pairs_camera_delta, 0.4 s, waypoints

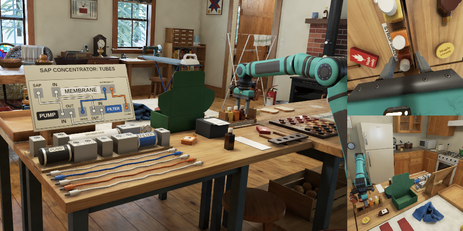R 378 -25 1951, -5 97 23, -60 -22 77, 52. Base. Camera 495, 5 -97 -24

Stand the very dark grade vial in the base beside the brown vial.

position x=+0 y=-34 z=-12 rotation rx=-0.1 ry=+0.5 rz=+0.0 | base forward=+0 left=+0 turn_left=+0.0
